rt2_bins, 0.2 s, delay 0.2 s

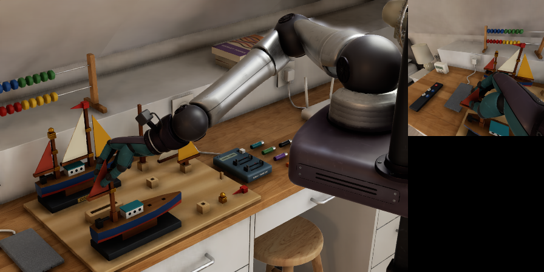R 564 192 198, 25 60 -76, 96 -25 12, 0, tips 16 40 124, 24 54 125, 7 52 125, -10 43 56, -22 42 51. Base. Camera -260 1064 891, 48 -75 -45, -84 -54 -1

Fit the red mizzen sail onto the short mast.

0 128 128 126 128 128 128 255 128 128 128 128 128 128 128 128 128 128 128 128 128 128 128 128 128 128
